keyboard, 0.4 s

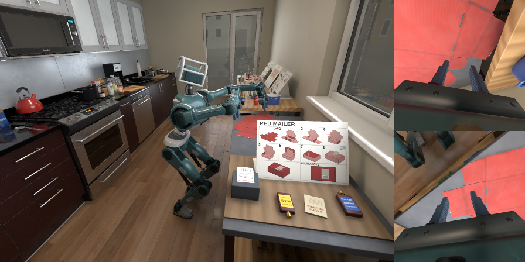R 284 532 1376, 7 100 -3, 58 -1 82, 49. L 576 529 1561, 36 93 11, 48 -28 83, 47. Base. Camera 648, -2 42 91, 100 6 0

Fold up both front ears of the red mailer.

R> a4 f20 s1 i2 j3 x27 L> d61 f20 w19 i4 e3 l2 x25
